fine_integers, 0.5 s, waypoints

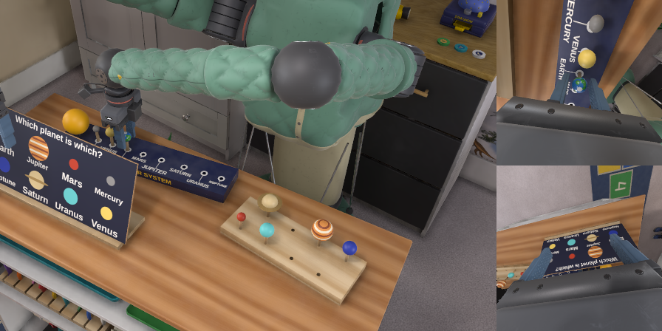R 815 -350 305, 0 0 -100, 0 -100 0, 110. L 503 -294 71, 0 0 -100, -99 -13 0, 37. Camera 1276 412 985, -65 -30 -70, -47 88 5
81534,-35023,30454,-31396,1,32,11000,50349,-29438,7118,-23603,20686,43,3680

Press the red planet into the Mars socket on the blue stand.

81557,-35023,30429,-31394,3,35,11000,51385,-24334,13517,-23621,20696,52,3680
